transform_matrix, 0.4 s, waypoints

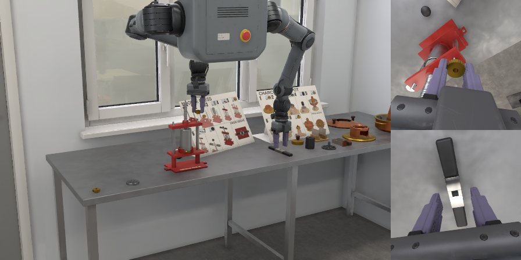R 285 -533 801, 0 -1 -100, 4 -100 1, 48. L 316 -72 1025, 1 0 -100, -71 -70 0, 30. Base. Camera -1715 1017 1529, 86 -45 -25, -47 -88 0
right matrix: 0.999 0.039 0.000 0.285 0.039 -0.999 -0.007 -0.533 0.000 0.007 -1.000 0.801; gripper: 0.048
left matrix: 0.700 -0.715 0.010 0.316 -0.715 -0.700 -0.003 -0.072 0.009 -0.005 -1.000 1.025; gripper: 0.030
base: 0.000 0.000 0.000

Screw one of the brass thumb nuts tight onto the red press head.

right matrix: 0.999 0.039 0.000 0.285 0.039 -0.999 -0.007 -0.533 -0.001 0.007 -1.000 0.801
left matrix: 0.699 -0.715 0.010 0.310 -0.715 -0.699 -0.003 -0.065 0.009 -0.005 -1.000 1.010; gripper: 0.018
